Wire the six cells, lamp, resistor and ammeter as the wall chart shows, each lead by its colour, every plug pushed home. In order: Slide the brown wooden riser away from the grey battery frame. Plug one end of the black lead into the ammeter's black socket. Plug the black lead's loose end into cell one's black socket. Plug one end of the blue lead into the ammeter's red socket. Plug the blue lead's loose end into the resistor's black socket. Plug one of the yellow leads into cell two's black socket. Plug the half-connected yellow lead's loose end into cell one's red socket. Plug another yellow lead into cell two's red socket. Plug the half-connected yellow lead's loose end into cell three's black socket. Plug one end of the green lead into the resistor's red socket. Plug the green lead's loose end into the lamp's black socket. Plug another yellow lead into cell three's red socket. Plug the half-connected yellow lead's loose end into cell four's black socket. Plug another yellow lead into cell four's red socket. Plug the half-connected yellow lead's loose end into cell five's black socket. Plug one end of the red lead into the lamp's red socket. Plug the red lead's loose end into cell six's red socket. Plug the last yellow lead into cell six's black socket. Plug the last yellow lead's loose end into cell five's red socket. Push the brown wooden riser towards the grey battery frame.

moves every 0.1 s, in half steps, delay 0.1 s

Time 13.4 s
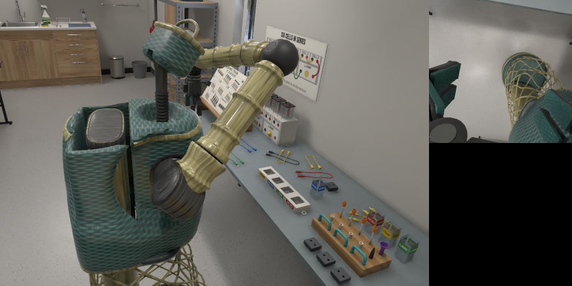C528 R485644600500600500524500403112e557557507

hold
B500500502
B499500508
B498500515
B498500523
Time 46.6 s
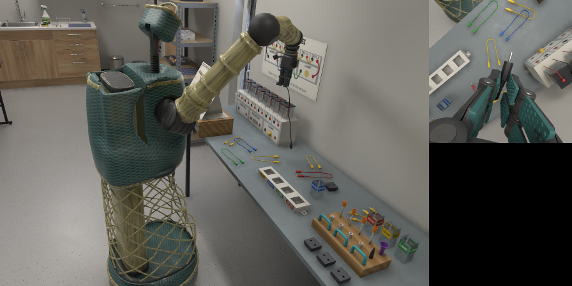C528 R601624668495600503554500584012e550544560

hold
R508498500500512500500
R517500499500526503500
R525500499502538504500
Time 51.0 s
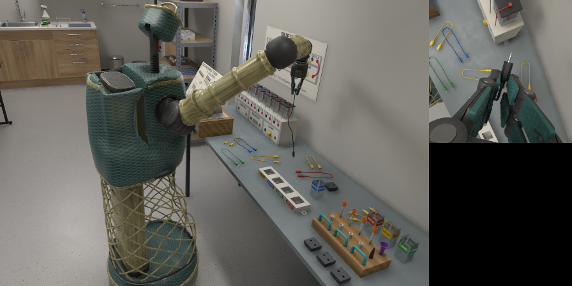C528 R618634672504599517596501472012e567562552

R498500509 B500500554
B500500563
B500500569
R499500501500498500500 B500500572
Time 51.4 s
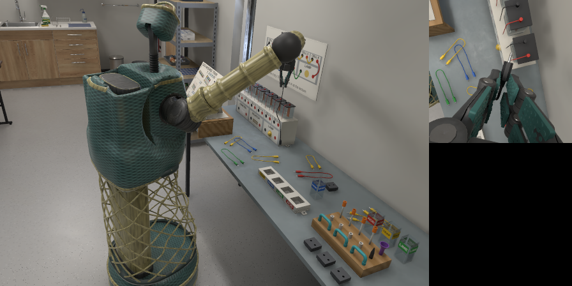C528 R606635706501599517599500489012e576562576

B500500572
B500500569
R497498500 B500500563
B500500555
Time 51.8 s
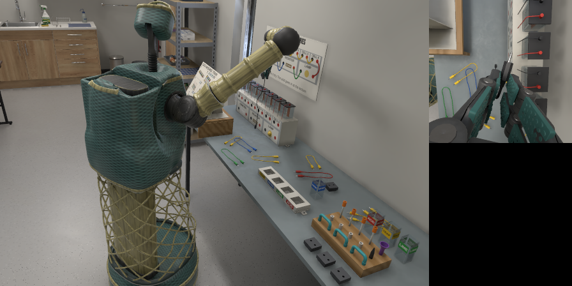C528 R583635742497599516599501512012e582562609

B500500544
R500498497 B500500531
R501498496 B500500518
hold
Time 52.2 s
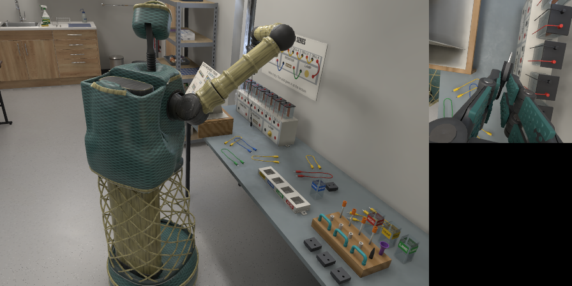C528 R567635760496599516597500524012e582562631

R503498497
hold
R500500500500502500500
hold
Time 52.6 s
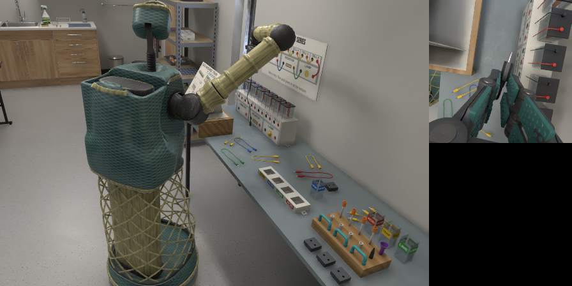C528 R567635760495599516597501524012e582562632

hold
hold
hold
R496488502
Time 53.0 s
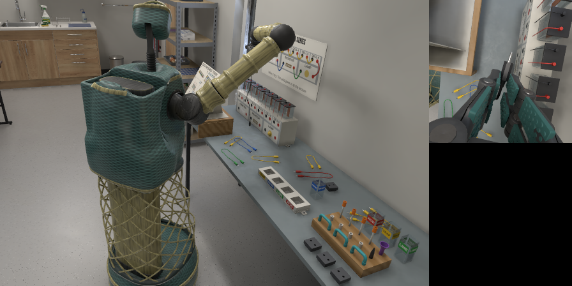C528 R567635760496599516597501523012e582562632

R494482503
R495506506
R493536510
R495554514
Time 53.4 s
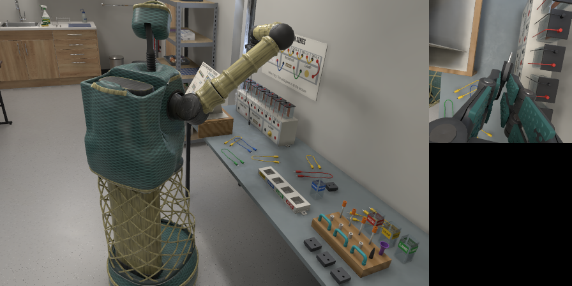C528 R566635761496599516597500523012e582562632

R495558520500502500500e505514527
R490556526501510499500e499510537
R485550538501520499500e487502545
R478546551500530500500
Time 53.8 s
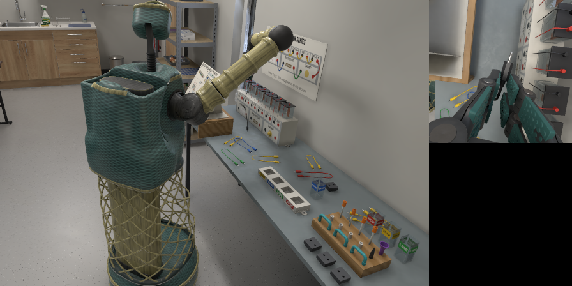C528 R565648766497599516598500518012e582564639

R476544559500536500500
R475542563500540500500
R475542563500540500500
R475542563501540499500e453496579
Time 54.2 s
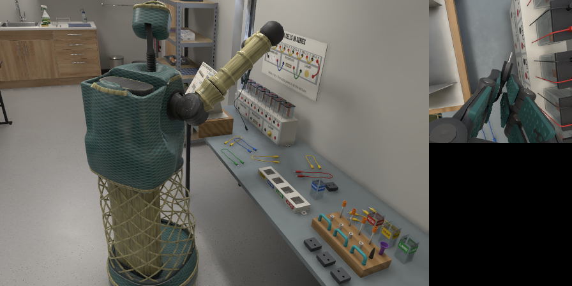C528 R560657780501599516600500490012e574562654

R475542563501542499500e451502580
R473542565500542500500
R475544563500540500500
R476548562501540499500
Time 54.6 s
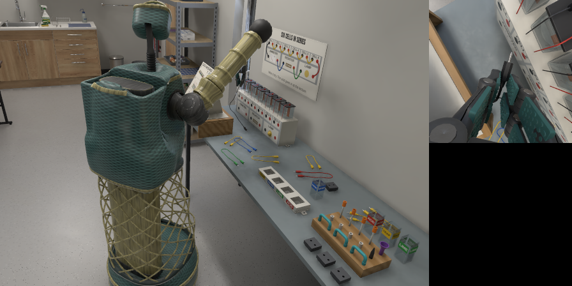C528 R554667794506599514591500460012e563563673

R479554559501538499500
R480562555501538499500e454532574
R481570553501538499500
R485580549501534499500
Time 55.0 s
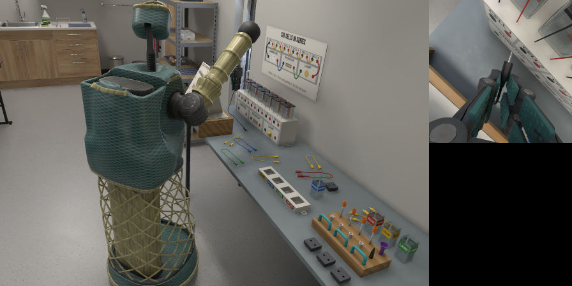C528 R549680807511599512575500434012e551568690

R485586546501532499500
R488590543501532499500e465558565
R489592539501532499500
R492594539503530500500
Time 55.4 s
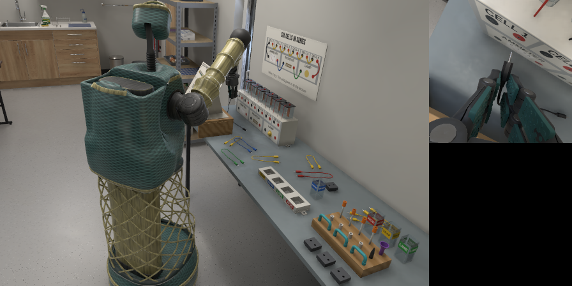C528 R546700817514599509557499418012e542579706

R490590537503528500500
R494580530500522500500
R501568523500516500500e487560535
R509556514501510499500e500548521
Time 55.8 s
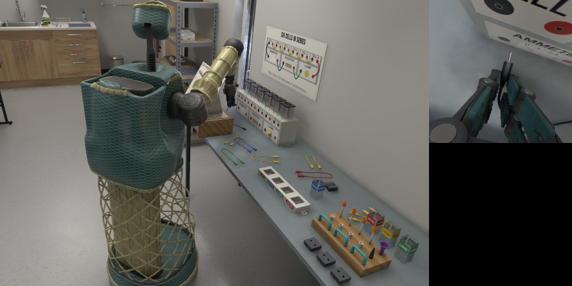C528 R545719825516599507540500408012e534594719

R510542507
R506522503
hold
hold
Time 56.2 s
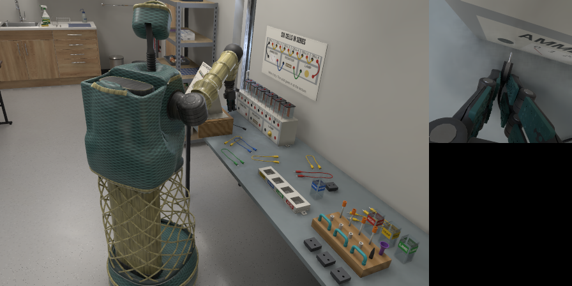C528 R546726826517598507537500407012e535603722

hold
hold
R500500500
R500500506
R502502515
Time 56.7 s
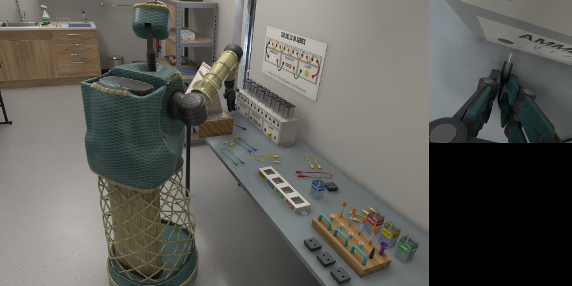C528 R546726826517598507537500407012e534602722

R505502518499498501500
R506502514
R509500508
R510498507
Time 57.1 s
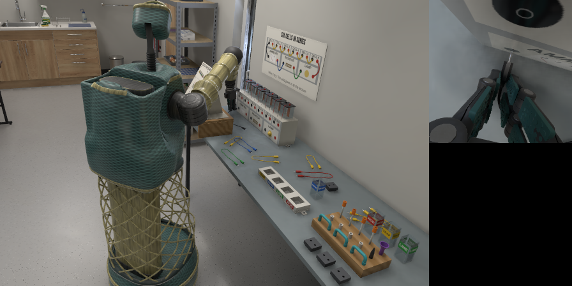C528 R547727830516599506538500407012e535606723

R512498505
R513500504
R512500505
hold
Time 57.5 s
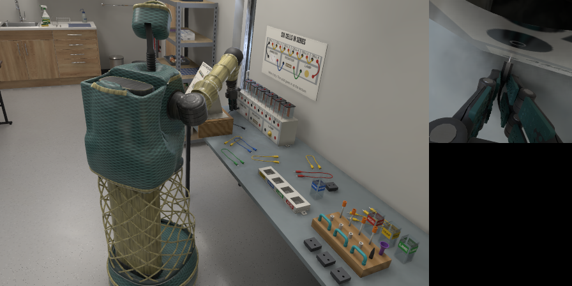C528 R549727831515599506538500408012e535608724

R506500503
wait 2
R513500504
R520500508
R524500509
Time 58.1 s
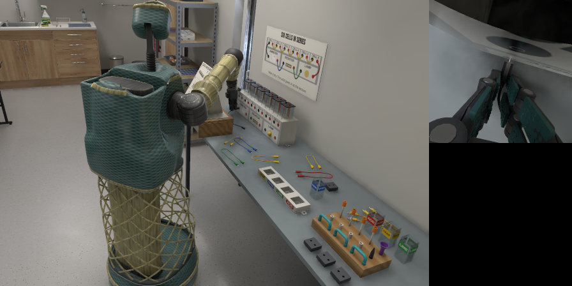C528 R550726831515599506538500407012e536609724

R527502511
R522504509504500493500
R519504506505500488500
R510502504503500494500
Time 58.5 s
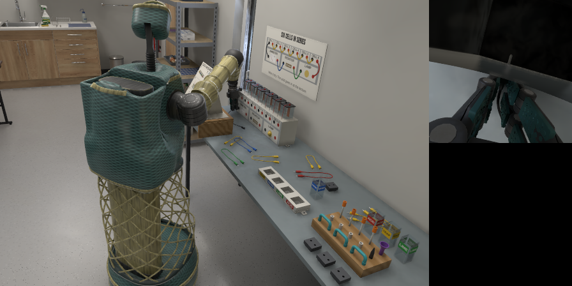C528 R551726832515599506538500407013e536610724

R506500503500500503500
hold
R507500501
hold
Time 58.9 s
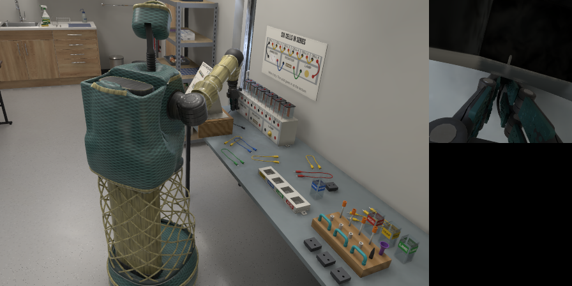C528 R552726832515599506538500407012e536609724

hold
R504500501
R503500500500500500510
hold
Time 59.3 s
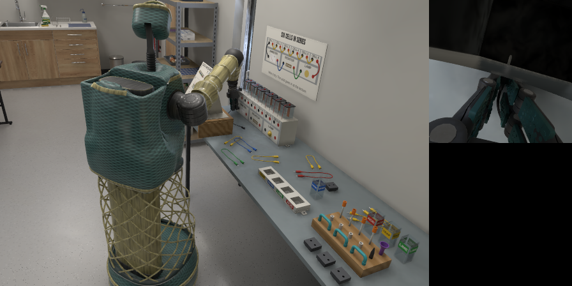C528 R552726832515599506538500407013e536609724

R500500500
R494500500
hold
R493500499499500504500
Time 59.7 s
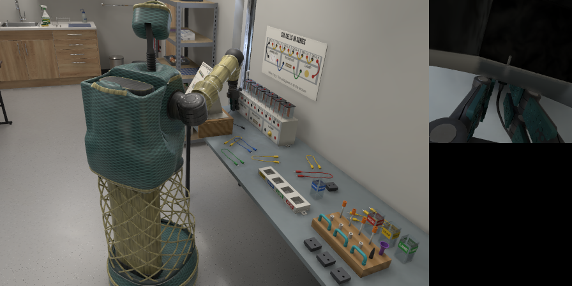C528 R552726832515599506538500407022e536609724

R493500496498500509500
R491500495496500510500
R491500495495500512500
R491500495495500512500
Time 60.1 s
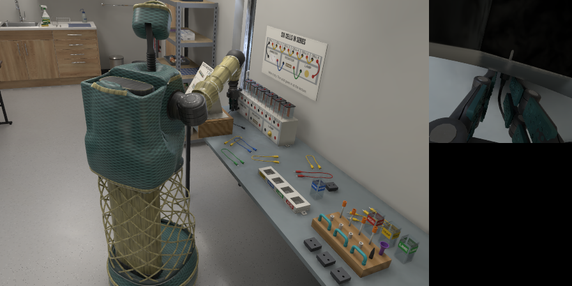C528 R550726831509599504538500407022e538611723

R493502496496500510500
R494502497497500506500
hold
hold
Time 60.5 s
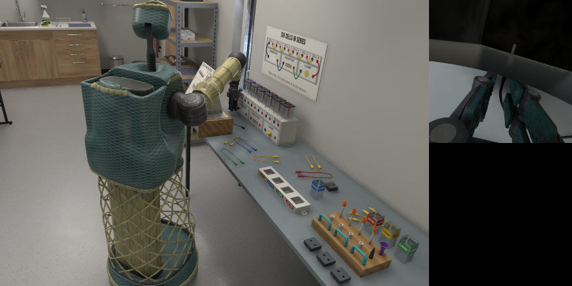C528 R549727830503600501538500407022e541613723

R500498500500500500478
hold
hold
hold
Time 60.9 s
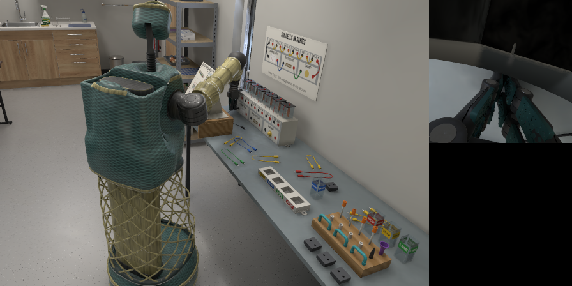C528 R548727830503600501538500407006e541613723

hold
R504500501
R509500502
R514500505
R520500508
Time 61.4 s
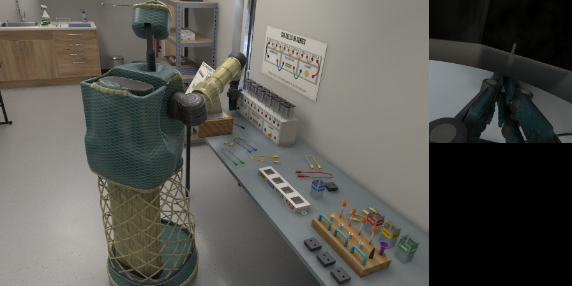C528 R548727830503600501538500407006e541614723

R526500510
R529500513
R529504513504500493500
R529504513507500490500
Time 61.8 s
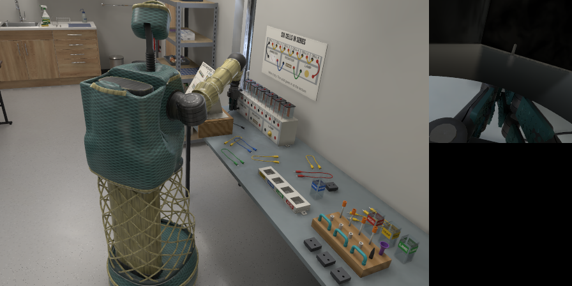C528 R549727830502600500538499407006e541616723

R529500513504498498500
R530496511499498507500
R530498511500500503500e517520496
R504502501499498501500
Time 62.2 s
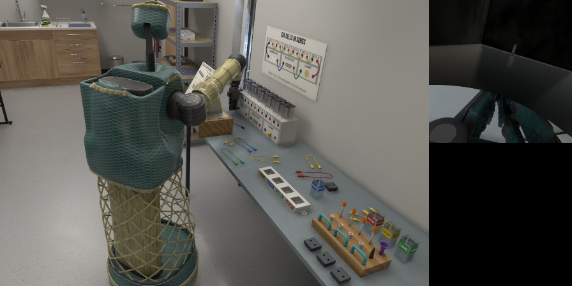C528 R548727831500600501537500407006e541616723

R503504503497502503500
R504504501
hold
R503504503
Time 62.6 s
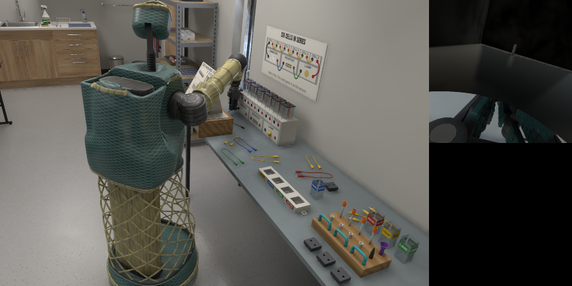C528 R549727830500600500538500407006e542616723

R503504503500500500522
hold
hold
hold
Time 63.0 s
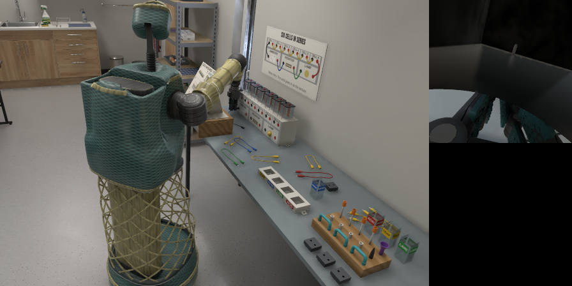C528 R549727831500600499538500407022e541616723

hold
R500494500
R501484499
R501484499
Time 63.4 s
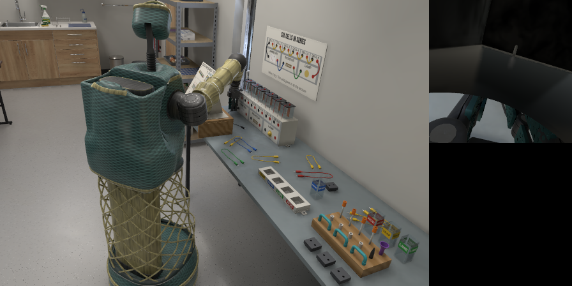C528 R549726831500600500538500407028e541616723

hold
hold
hold
R494478497
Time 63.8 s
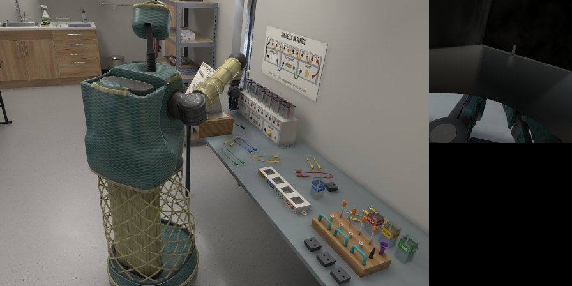C528 R549725831500600500538500407028e541614723

R490458493499502501504
R490452493500506500500
R494462492500510500500
R501476482499516501500
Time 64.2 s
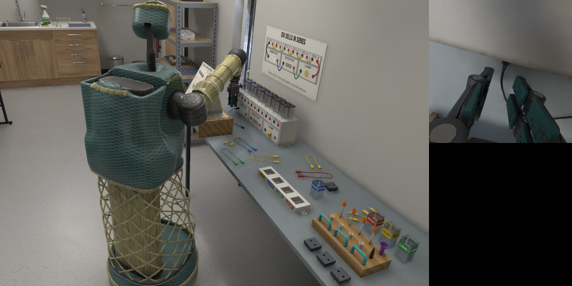C528 R547717830500600500535500406032e541608721

R508486467499524501500
R513490447500534500500e517448469
R517492431501544499500e518436462
R518496421499548499500e512436463
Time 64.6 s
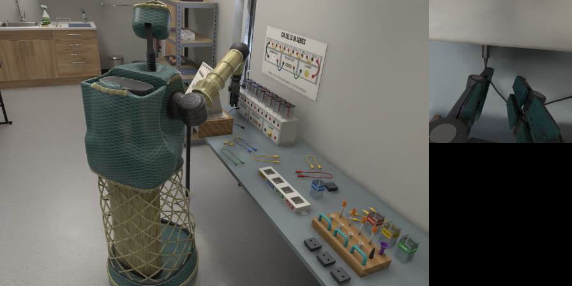C528 R550714820500600500513500401032e543599717

R519498420499548499500
R520498418499550499500
R519498417497550500500
R519498417497550500500
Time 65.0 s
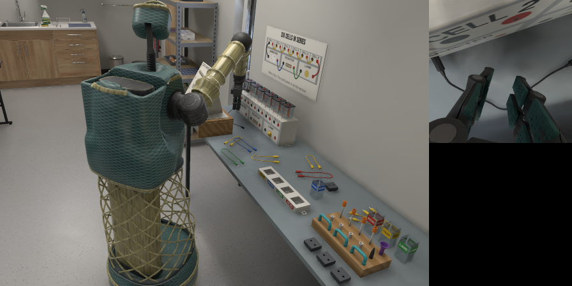C528 R554714802501600500475500403032e544584708

R520500418499550499500e494450468
R520500418499548499500
R522500417497548500500
R520504418497548500500
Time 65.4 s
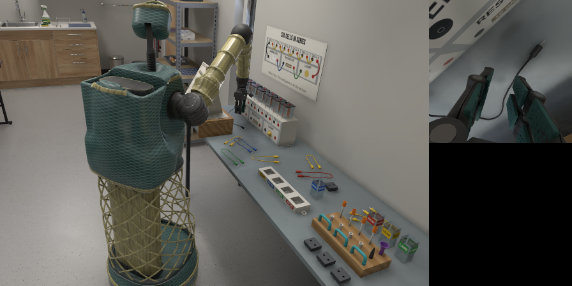C528 R559714784502600499441501419032e542573701

R519508423497548500500
R517512431496542499500
R514516446499532499500e494488492
R508522467499520499500e503502500
